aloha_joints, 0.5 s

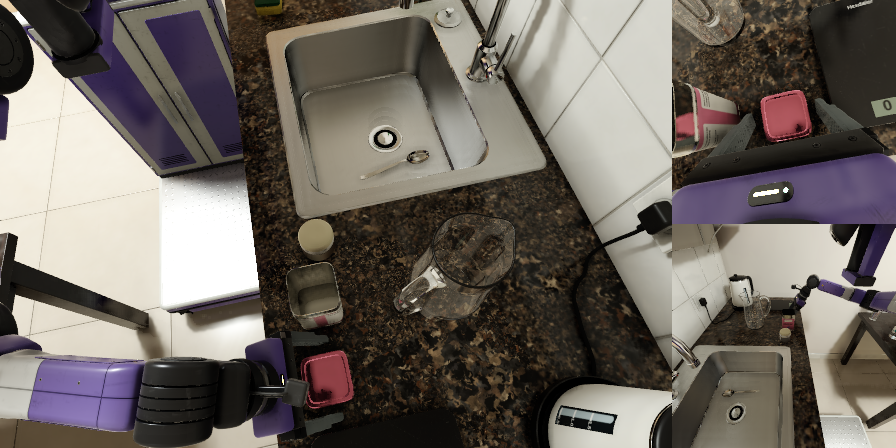R joints 18 66 -79 97 -105 74 -17, 779 369 933, -1 50 -86, 100 1 -1, 103. Torso joints 432. Camera 817 416 1565, -42 3 -91, 20 98 -6
[0.317, 1.147, -1.385, 1.695, -1.826, 1.287, -0.290, 0.94, 0.432]

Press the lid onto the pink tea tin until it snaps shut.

[0.319, 1.143, -1.391, 1.699, -1.838, 1.280, -0.288, 0.61, 0.432]
